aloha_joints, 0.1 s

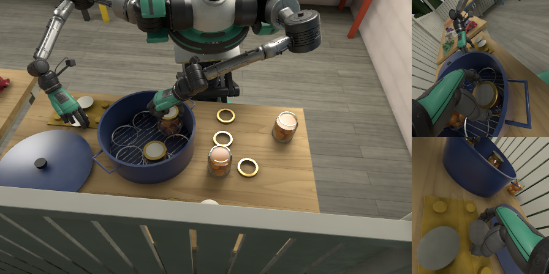R joints 102 127 -102 107 127 -56 -76, 304 -529 22, 0 0 -100, 78 62 0, 62, tips 15 9 124, 24 86 126, 6 85 125, -10 40 66, -21 39 60. L joints 127 4 -108 94 131 -41 -32, 391 -193 110, -7 2 -100, 25 97 0, 71, tips 15 -3 124, 24 -91 125, 6 -88 125, -10 -43 56, -22 -41 51. Torso joints 101. Base. Camera 1051 -174 854, -58 10 -81, 15 99 2
[2.224, 0.068, -1.882, 1.635, 2.285, -0.721, -0.560, 0.74, 0.015, -0.003, 0.124, 0.024, -0.091, 0.125, 0.006, -0.088, 0.125, -0.010, -0.043, 0.056, -0.022, -0.041, 0.051, 1.776, 2.223, -1.783, 1.876, 2.219, -0.985, -1.328, 0.65, 0.015, 0.009, 0.124, 0.024, 0.086, 0.126, 0.006, 0.085, 0.125, -0.010, 0.040, 0.066, -0.021, 0.039, 0.060, 0.101, 0.000, 0.000, 0.000]

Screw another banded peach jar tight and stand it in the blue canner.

[2.225, 0.067, -1.883, 1.635, 2.285, -0.722, -0.560, 0.86, 0.015, 0.005, 0.124, 0.024, -0.099, 0.126, 0.006, -0.096, 0.126, -0.010, -0.040, 0.059, -0.022, -0.040, 0.052, 1.776, 2.224, -1.782, 1.877, 2.219, -0.985, -1.328, 0.63, 0.014, 0.009, 0.124, 0.024, 0.086, 0.125, 0.006, 0.083, 0.125, -0.010, 0.040, 0.066, -0.021, 0.039, 0.060, 0.101, 0.000, 0.000, 0.000]
